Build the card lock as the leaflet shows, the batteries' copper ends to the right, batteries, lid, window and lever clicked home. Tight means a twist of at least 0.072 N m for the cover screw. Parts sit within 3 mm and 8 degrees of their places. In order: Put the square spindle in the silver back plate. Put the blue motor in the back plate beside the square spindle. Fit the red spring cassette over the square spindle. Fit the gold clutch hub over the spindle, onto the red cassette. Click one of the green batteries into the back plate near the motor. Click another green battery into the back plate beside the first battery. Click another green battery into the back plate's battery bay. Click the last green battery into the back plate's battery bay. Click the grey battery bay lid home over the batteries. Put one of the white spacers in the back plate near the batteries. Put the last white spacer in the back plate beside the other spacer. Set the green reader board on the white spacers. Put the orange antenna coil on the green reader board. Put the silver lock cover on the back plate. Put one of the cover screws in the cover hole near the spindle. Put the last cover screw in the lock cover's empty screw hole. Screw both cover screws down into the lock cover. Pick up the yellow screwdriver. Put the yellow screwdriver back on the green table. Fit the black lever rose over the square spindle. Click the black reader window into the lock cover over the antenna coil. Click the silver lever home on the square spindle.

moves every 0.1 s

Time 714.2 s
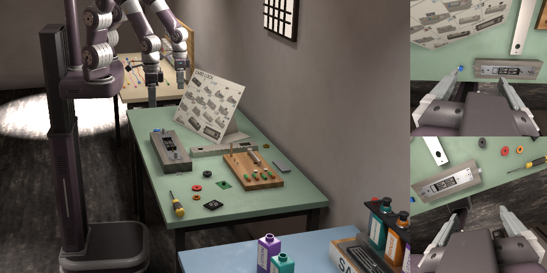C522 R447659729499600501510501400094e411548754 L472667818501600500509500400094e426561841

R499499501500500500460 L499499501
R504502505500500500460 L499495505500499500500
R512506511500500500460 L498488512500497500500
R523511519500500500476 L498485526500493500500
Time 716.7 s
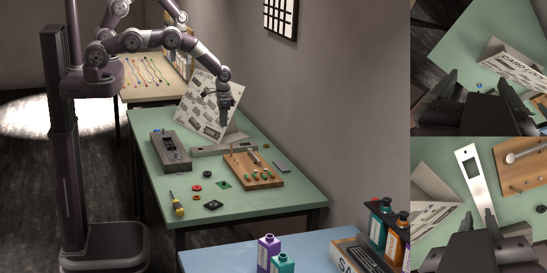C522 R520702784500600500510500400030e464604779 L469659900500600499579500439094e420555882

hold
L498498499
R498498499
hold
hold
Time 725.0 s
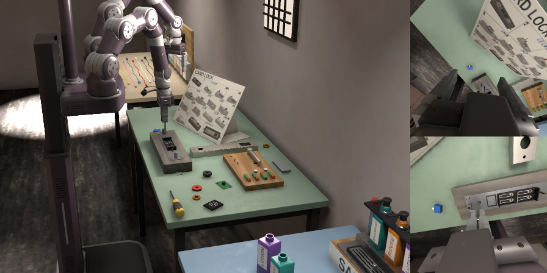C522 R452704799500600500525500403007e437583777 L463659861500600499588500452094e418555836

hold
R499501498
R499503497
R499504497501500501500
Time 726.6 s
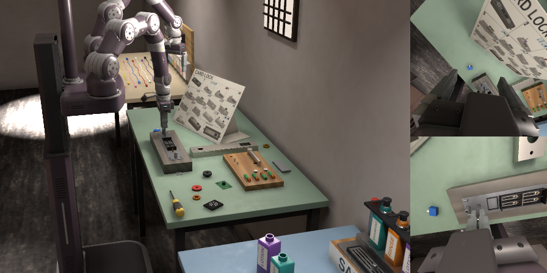C522 R452712799499600500525500403007e439588779 L463659862500600499588500452094e418555836

R500505499
R499504499
R499504499
R499503499
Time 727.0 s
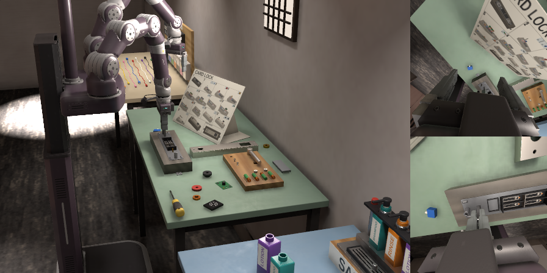C522 R452714799499600500525500403007e440591780 L463659862500600499588500452094e418555836

R499502499
R499501499
hold
hold
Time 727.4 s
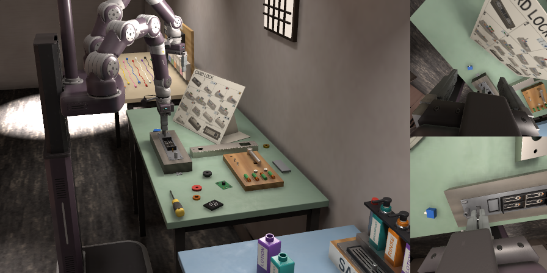C522 R451714799499600500525500403007e440591780 L463659862500600499588500452094e418555836

R500500499500500500510
R500500499500500500509
hold
R499499499
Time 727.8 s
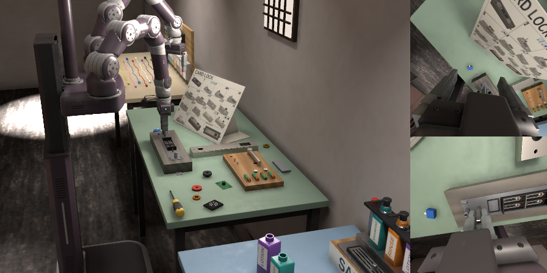C522 R452715799499600500525500403016e440591780 L463659862500600499588500452094e418555836

R499495499
R499488499
R499482499
R499480499
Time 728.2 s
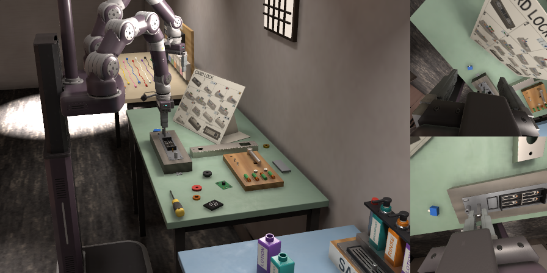C522 R452709799500600500525500403016e439588779 L463659862500600499588500452094e418555836

R498482501500498500500
R497486507500494500500
R495492515500490500500
R493499522500486500500
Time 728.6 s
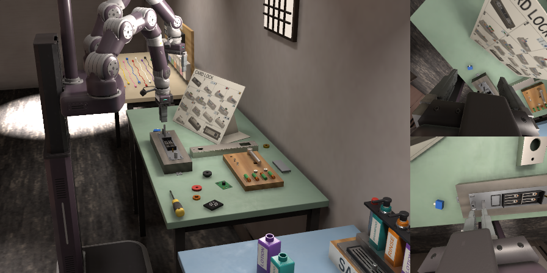C522 R450705803500600500535500406016e436584778 L463659861500600499588500452094e418555836

R490506531500478500534
R487513541500467499500
R485516550500459499500
R483518554500455500500
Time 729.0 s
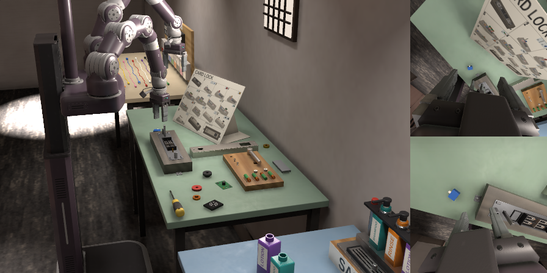C522 R445710822500600499576499435050e431592787 L463659862500600499588500452094e418555836

R483519552501456500500
R485521547501461500500
R488521536501470500500
R492520521501480500500
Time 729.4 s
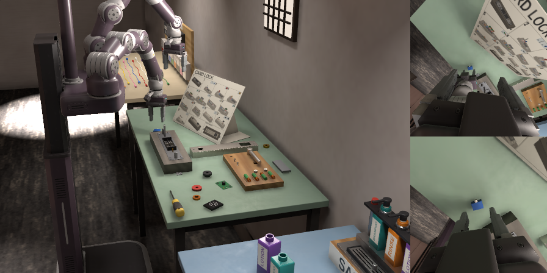C522 R439719840500600499598500481050e426609796 L463659862500600499588500452094e418555836

R496514510502489499500
R499506503
R500501500501499500500
hold
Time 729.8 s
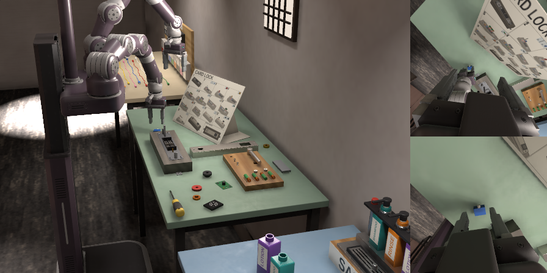C522 R439722842500600500599500487050e425614797 L463659861500600499588500452094e418555836

hold
R499505494
R499513490
R499519490
